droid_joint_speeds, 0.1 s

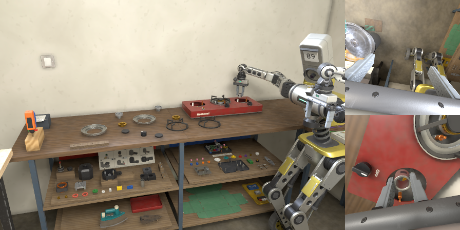R joints 95 115 -83 69 -97 100 -89, 123 -720 138, 0 0 -100, 68 -73 0, 30. L joints 0 125 26 105 131 -102 28, 321 346 344, 0 0 -100, 0 -100 0, 110. Torso joints 370. Base. Camera 1204 1291 789, -23 -91 -35, -97 25 1

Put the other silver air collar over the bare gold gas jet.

[-0.06, -0.06, -0.05, -0.65, 0.03, -0.14, -0.69, 0.82, 0.00, 0.00, 0.00, 0.00, 0.00, 0.00, 0.00, 0.00, -0.001, 0.000, 0.000, 0.00]
